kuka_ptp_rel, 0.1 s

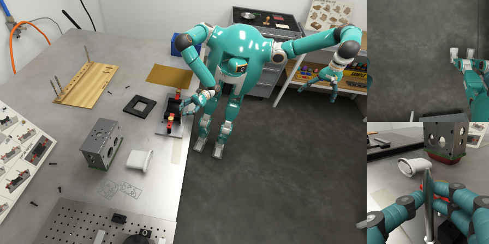R joints 110 34 -118 107 -147 100 48, 580 -160 1021, 86 -46 -20, -47 -88 1, 7, tips 0 -12 146, 12 12 146, -12 12 147. L joints 2 129 17 94 -51 94 -75, 352 435 1193, 1 1 -100, 0 -100 -1, 126, tips 0 75 145, 12 -74 147, -12 -74 147. Torso joints 483. Base. Camera 1314 55 1804, -64 -18 -75, -35 93 8

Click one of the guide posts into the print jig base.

R: PTP_REL {A1 -0.09, A2 -0.06, A3 -0.03, A4 -0.04, A5 -0.06, A6 0.03, A7 0.07}
R: GRIP(0.0)
R: SET_thumb({thumb_x 0.0, thumb_y 9.0, thumb_z -7.0})
R: SET_index({index_x 0.0, index_y -8.0, index_z -5.0})
R: SET_middle({middle_x 0.0, middle_y -8.0, middle_z -5.0})
